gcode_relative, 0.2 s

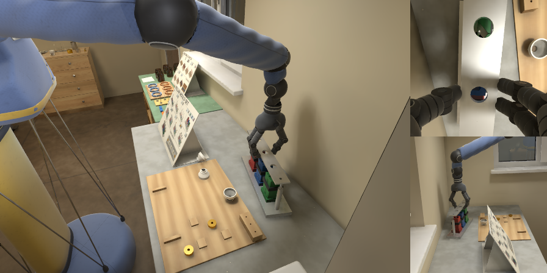R 921 -401 919, -2 0 -100, -97 23 2, 47, tips 0 -35 176, 15 35 178, -15 34 178. Base. Camera 462 -1011 1471, 27 79 -54, 94 -34 -4

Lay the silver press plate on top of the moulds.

G91 G1 X5.1 Y-0.6 Z-4.8 A0.0 B0.0 C0.0 S31.9
